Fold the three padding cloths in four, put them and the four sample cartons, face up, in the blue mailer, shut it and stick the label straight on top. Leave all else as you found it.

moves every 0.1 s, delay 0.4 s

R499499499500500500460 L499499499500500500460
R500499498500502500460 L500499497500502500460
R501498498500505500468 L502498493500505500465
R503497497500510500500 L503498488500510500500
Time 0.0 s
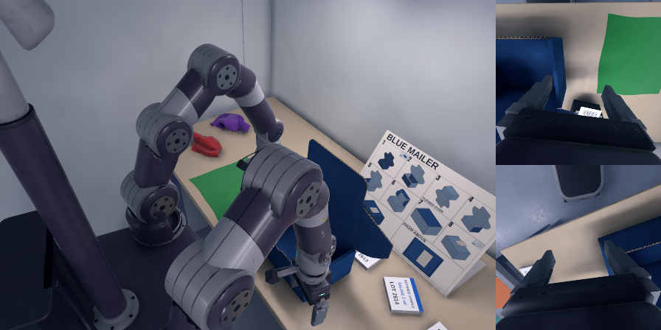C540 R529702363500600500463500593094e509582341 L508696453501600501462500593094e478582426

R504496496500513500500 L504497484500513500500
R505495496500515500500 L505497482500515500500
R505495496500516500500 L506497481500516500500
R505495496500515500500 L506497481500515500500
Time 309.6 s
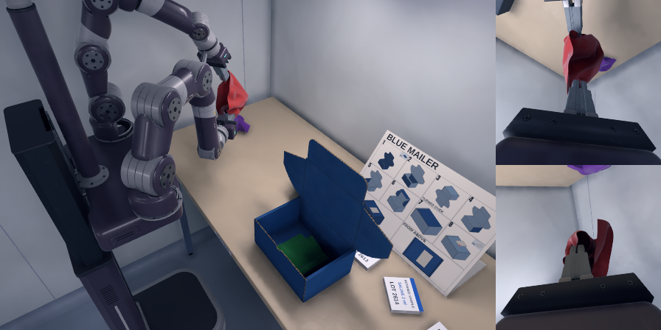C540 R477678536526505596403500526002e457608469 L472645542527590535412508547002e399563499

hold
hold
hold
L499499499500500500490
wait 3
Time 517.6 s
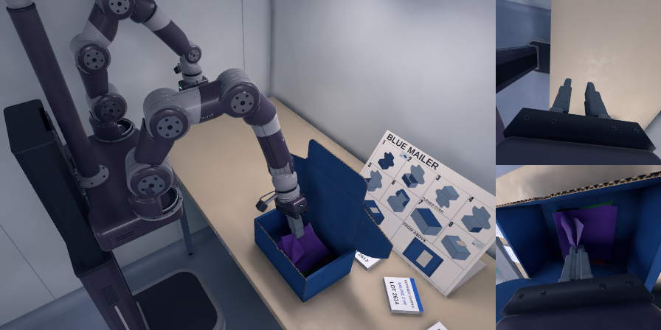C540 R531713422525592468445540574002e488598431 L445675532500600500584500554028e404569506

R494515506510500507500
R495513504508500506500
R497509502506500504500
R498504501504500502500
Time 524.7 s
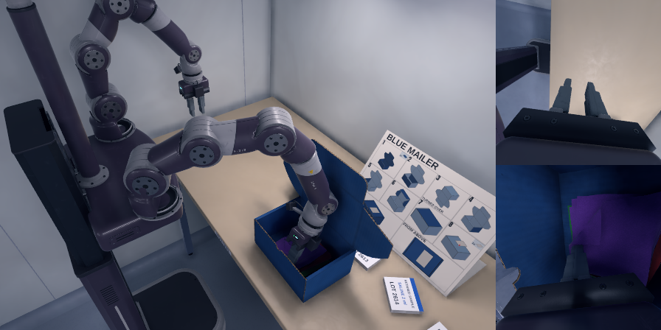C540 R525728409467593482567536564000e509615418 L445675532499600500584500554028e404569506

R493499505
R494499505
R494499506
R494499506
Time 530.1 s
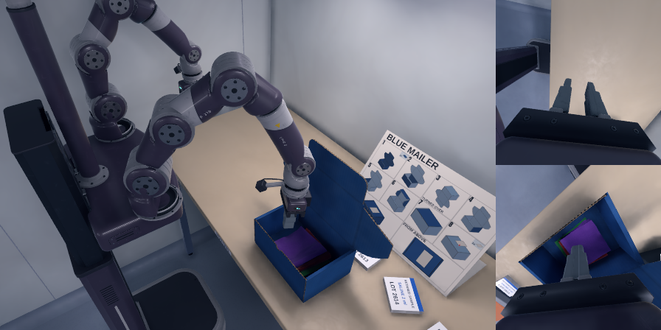C540 R522697418493600495484504599000e488583418 L445675532500600500584500554028e404569506

R506492493502485497500
R504494494502488498500
R502496496502491499500
hold
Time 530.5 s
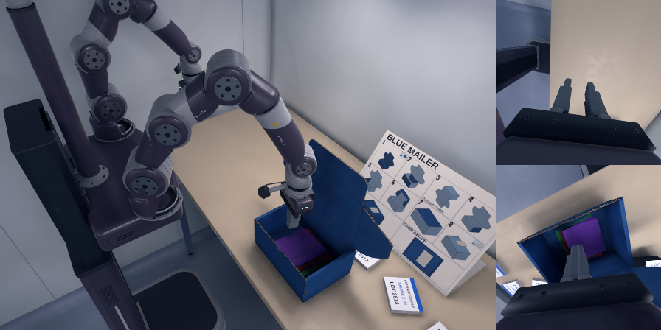C540 R525693415497600498461501592000e486580415 L445675532500600500584500554028e404569506

hold
R499499500
hold
hold
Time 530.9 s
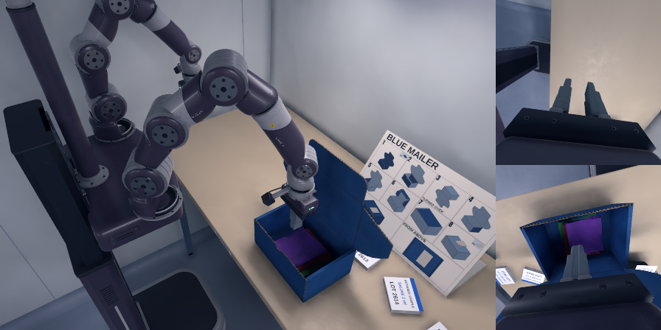C540 R527691413500600501446499584000e484579413 L445675532499600500584500554028e405569506

hold
B500495500
B500487500
B500479500
B500470500
B500461500
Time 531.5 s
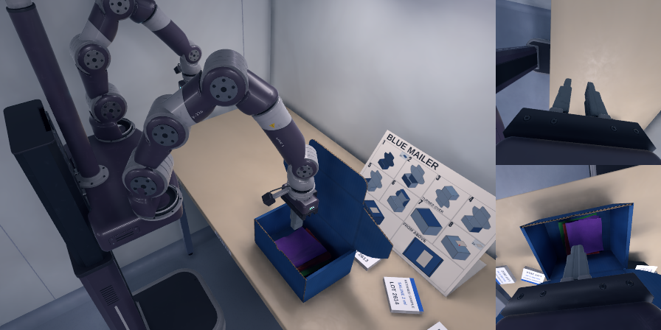C540 R527691413500600501446499584000e485579413 L445675532500600500584500554028e405569506

B500454500
B500449499
B500443499
B500438500
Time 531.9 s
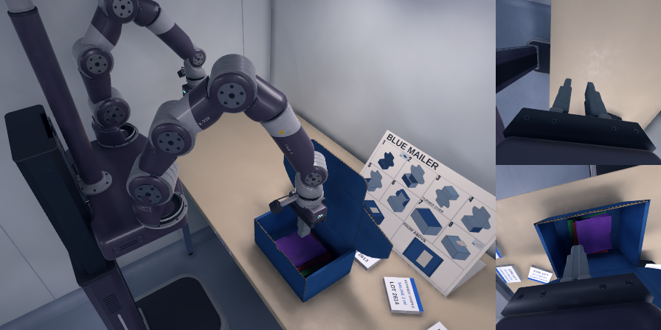C540 R532691404500600500446500584000e489579405 L451676523500600500584500554028e409569499

B500435500
B500434500
B500434500
B500434499
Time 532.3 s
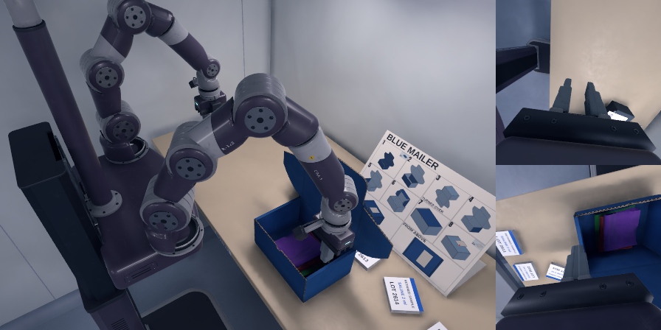C540 R545691384500600500446500584000e502579386 L464676503500600500584500554028e422569480

B500436499
B500439500
B500443500
B500448500
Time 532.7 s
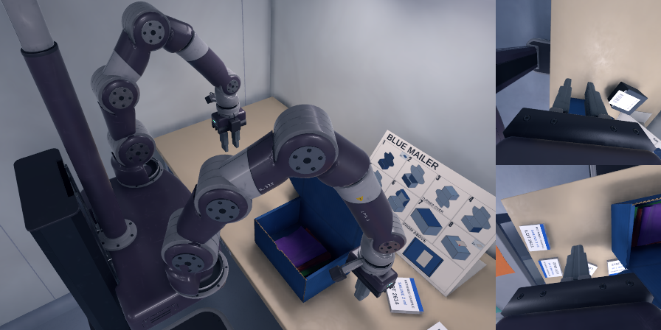C540 R562692358500600501446499584000e518579362 L481675478499600500584500554028e438569455

B500454500
B500462500
B500470500
B500479500
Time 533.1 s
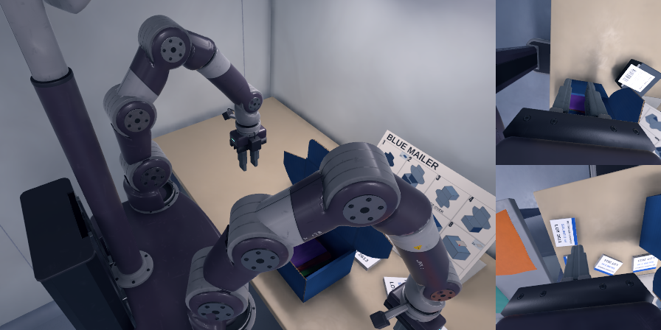C540 R576692336500600501447499585000e532579339 L495675455499600500585500553028e453569432

B500488500
hold
hold
hold
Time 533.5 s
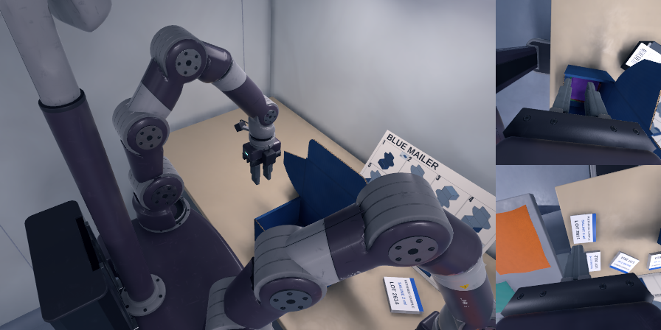C540 R585692323500600501447499584000e542579324 L504675442499600500585500553028e462569418

hold
hold
R498508501500501500540 L496499505
R496517504500501500540 L492499513
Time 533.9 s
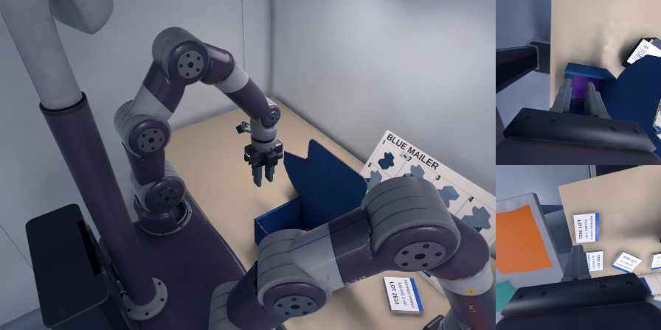C540 R585691322500600501447499584000e543579322 L504675441500600500585500553028e464569415

R495526507500502500540 L488500520
R495534508500503499540 L486500525
R494538508500503499540 L485499527
R494538508500503499515 L485499527
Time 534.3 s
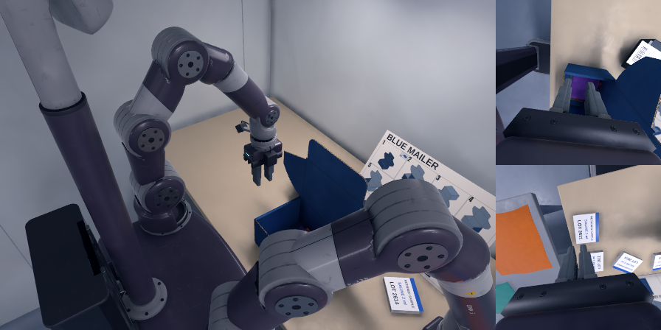C540 R586693322500600501447499585010e544580322 L504675442499600500585500553028e464569416

R494537508500503500500 L485499526501499500500
R494536507500503500500 L485499526
R496530506500502499500 L487500521
R497521505500501499500 L491500515500500500500
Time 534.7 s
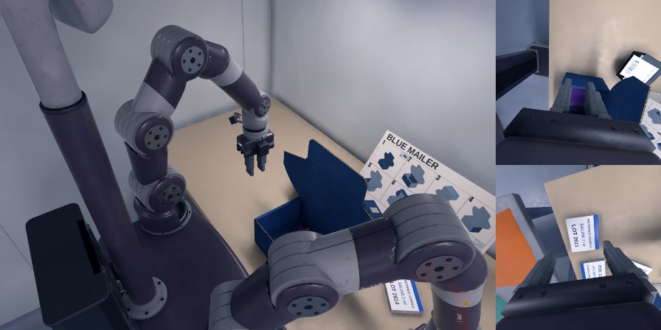C540 R584710326500600500451499587094e552589324 L498675454500600500585500553028e462569420

R497510502 L495499508
R498502500
hold
hold
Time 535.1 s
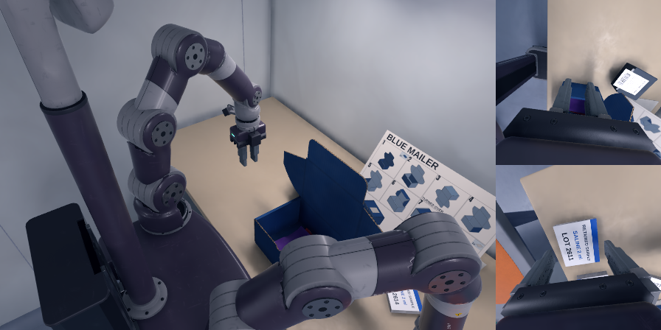C540 R582724328499600500454500589094e560601327 L493675464500600500584500554028e461570425

hold
R500502500
R500504499
R499504499500501499500
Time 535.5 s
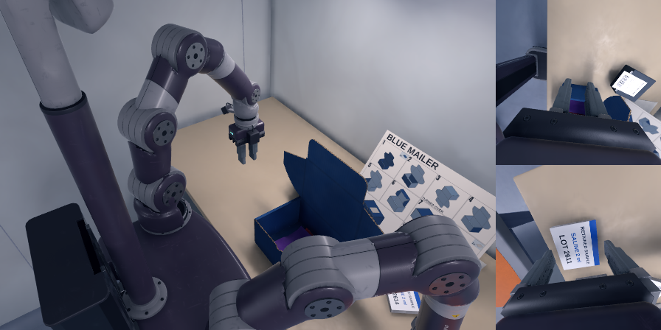C540 R582726329500600500454500589094e561603327 L492675466500600500584500554028e461571426

R499504499
R499505499
R500505499
R500505500
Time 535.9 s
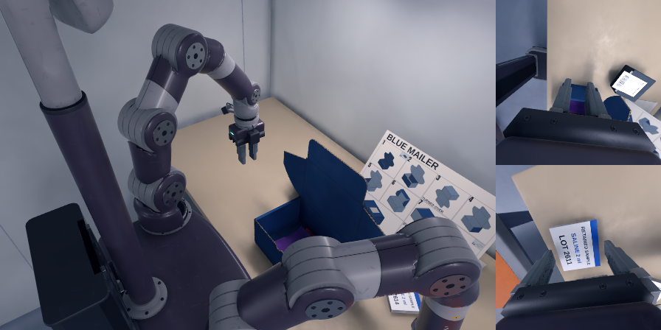C540 R582728329500600500454500589094e561604327 L493675466500600500584500554028e461571426

R499504500
R499504500
R499505500
R499505500
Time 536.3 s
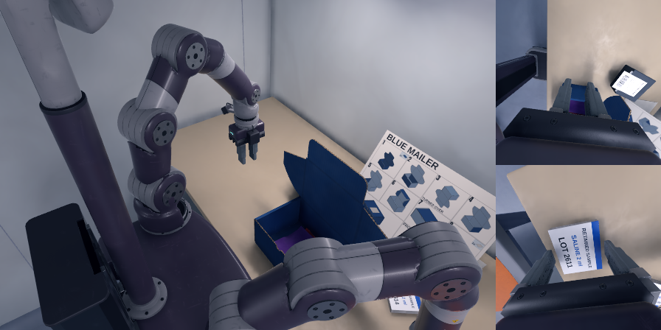C540 R582730329500600500455500589094e562606327 L492675466500600500584500554028e461571426

R499503499
R499501499
hold
hold
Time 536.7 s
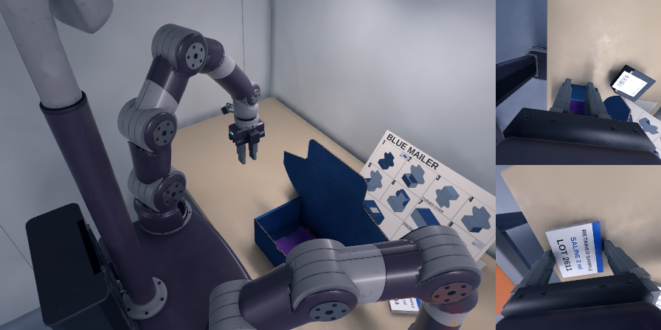C540 R582733329500600500455500589094e563608327 L492675466500600500584500554028e461571426

R499499500500500500497
hold
R499499500500500500497
hold
R499499500500500500497
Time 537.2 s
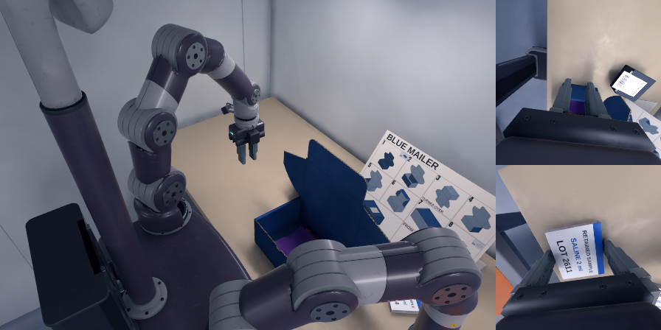C540 R582734329500600500455500589094e564609327 L492675466500600500584500554028e461571426

hold
R499499500500500500497
hold
R499499499500500500497
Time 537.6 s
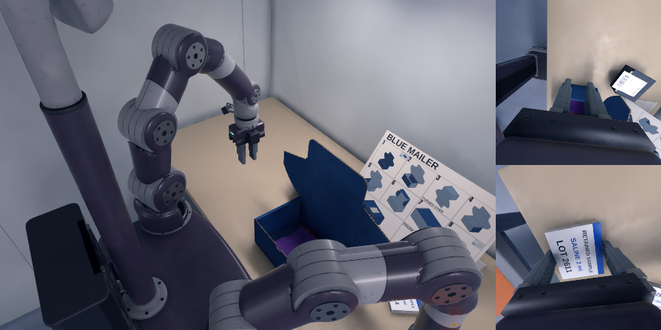C540 R582733329500600500455500589085e564609327 L493675466500600500584500554028e461571426

hold
hold
hold
hold
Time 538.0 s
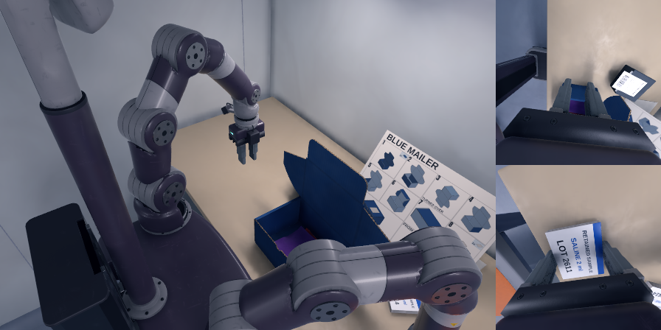C540 R582733329500600500455500589083e564609327 L493675466500600500584500554028e461571426

hold
R499491501
R499481502
R497471505
R494465510
R491465516500499500500
R488468522 L498500500
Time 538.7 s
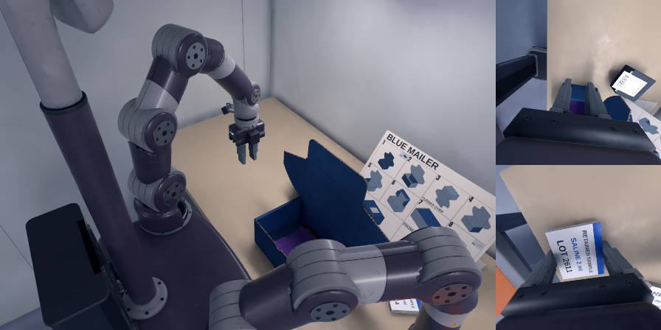C540 R582732329500600500455500589082e563608327 L493675466500600500584500554028e461571426

R485473526500499500500
R483477528
R482479530500499501500
R482481531500498501500
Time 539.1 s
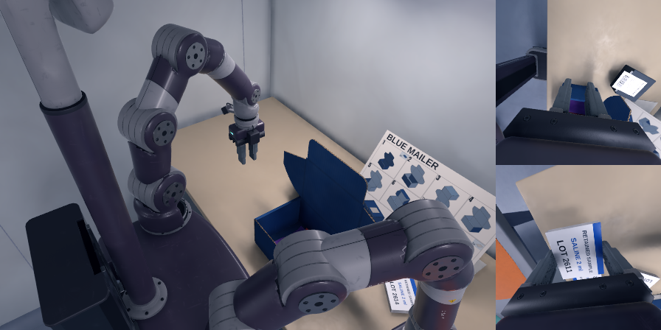C540 R580718333501600500454500589082e556596330 L492675466500600500584500554028e461571426

R481484533
R481486533501499500500
R480488533
R480489534501499501500
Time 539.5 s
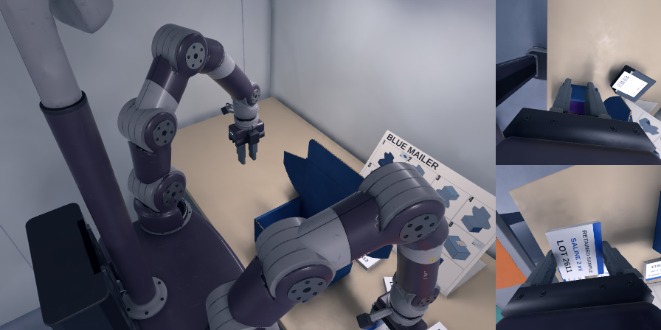C540 R574708346501600499453501588082e547587338 L492676466500600500584500554028e461571426

R480490534501498501500
R480492535
R479494535501499500500
R479495534
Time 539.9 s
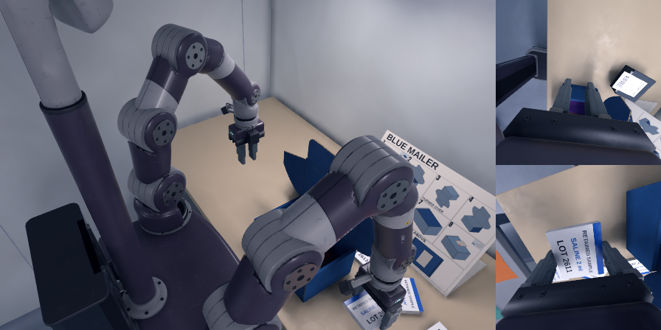C540 R566702360501600499452501588082e538582346 L492676466500600500584500554028e461571426

R479496534501498501500
R479498534
R478500534
R478500534500499500500
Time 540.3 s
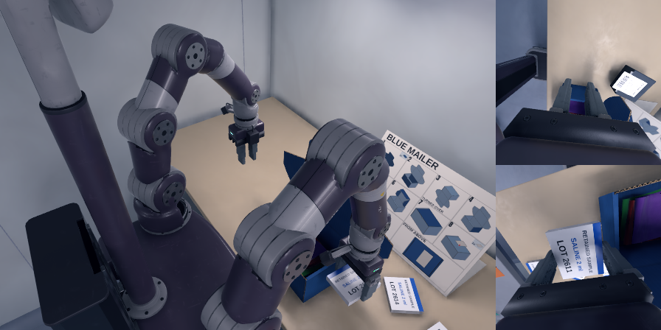C540 R559698374501600499450501587082e531580354 L492676466500600500584500554028e461571426

R478500534500498500500
R477501534
R478501534501499501500
R478502533501498501500
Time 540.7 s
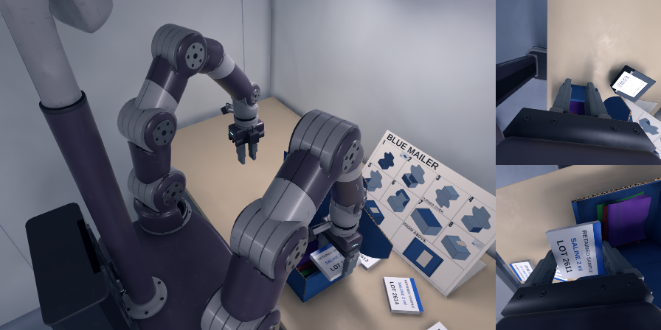C540 R549697392501600500449501586082e525582363 L492676466500600500584500554028e461571426

R479508531
R481515530
R485524524
R489532517
